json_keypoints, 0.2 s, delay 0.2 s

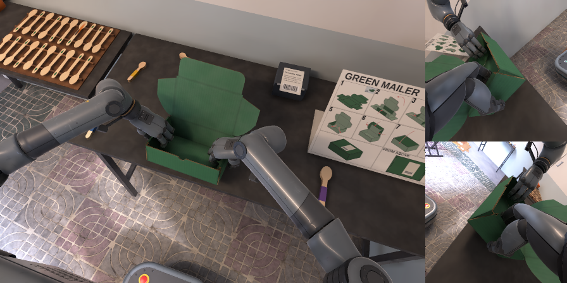R 557 -107 853, 5 0 -100, 0 100 0, 26, tips 17 25 124, 25 68 125, 6 68 125, -14 68 121. L 565 127 852, 7 -1 -100, 1 100 -1, 26, tips 17 -25 124, 25 -68 124, 6 -68 124, -14 -68 121. Base. Camera 210 -183 1659, 45 15 -88, 32 -95 0
{"right": {"points": [551.5, -106.2, 972.8, 557.1, -129.7, 853.0, 557.2, -83.4, 852.9], "thumb": [16.9, 25.3, 123.7], "index": [25.4, 68.2, 124.8], "middle": [5.6, 68.1, 124.6], "ring": [-14.5, 67.9, 121.1]}, "left": {"points": [556.6, 127.5, 971.4, 564.8, 149.7, 851.5, 564.4, 103.4, 851.8], "thumb": [16.8, -25.4, 123.6], "index": [25.5, -68.5, 124.5], "middle": [5.6, -67.9, 124.1], "ring": [-14.5, -68.2, 121.1]}, "base": [0.0, 0.0, 0.000]}

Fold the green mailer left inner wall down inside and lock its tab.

{"right": {"points": [551.8, -106.3, 1003.2, 557.4, -129.6, 883.4, 557.5, -83.8, 883.2], "thumb": [16.7, 24.9, 123.9], "index": [25.5, 66.1, 124.3], "middle": [5.6, 67.5, 124.6], "ring": [-14.2, 68.2, 121.1]}, "left": {"points": [556.3, 127.4, 1000.3, 564.4, 149.3, 880.4, 564.1, 103.9, 880.7], "thumb": [16.7, -25.0, 123.6], "index": [25.2, -66.6, 124.5], "middle": [5.6, -67.1, 124.0], "ring": [-14.1, -68.0, 121.3]}}
